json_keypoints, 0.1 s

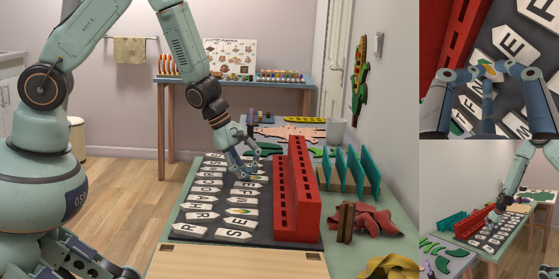R 487 85 770, 52 -1 -85, -85 2 -52, 21, tips 0 -15 144, 19 7 147, -19 7 147. Base. Camera 527 -1133 1204, -12 95 -27, 99 13 2
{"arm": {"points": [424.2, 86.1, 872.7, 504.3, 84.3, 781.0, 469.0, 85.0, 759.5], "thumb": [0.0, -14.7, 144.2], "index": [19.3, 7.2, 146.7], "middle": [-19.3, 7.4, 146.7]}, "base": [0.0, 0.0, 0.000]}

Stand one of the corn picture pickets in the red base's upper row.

{"arm": {"points": [424.3, 86.8, 889.6, 500.0, 82.9, 795.6, 477.8, 84.7, 781.4], "thumb": [0.0, -14.8, 144.5], "index": [9.4, 5.3, 143.1], "middle": [-9.4, 5.5, 143.1]}, "base": [-0.1, 0.0, 0.000]}
